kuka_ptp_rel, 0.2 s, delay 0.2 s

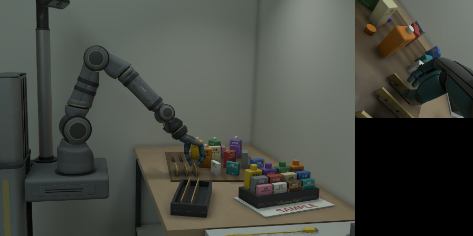R joints -12 10 -18 125 -20 5 20, 494 -45 50, 4 -9 -99, 99 -11 5, 15, tips 13 25 105, 18 53 105, 4 53 106. Torso joints 517. Base. Camera 120 -1564 470, 19 97 -16, 98 -19 2

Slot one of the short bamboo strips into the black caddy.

PTP_REL {A1 -0.76, A2 0.22, A3 -0.75, A4 0.22, A5 -0.15, A6 -0.40, A7 0.34}
GRIP(15.3)
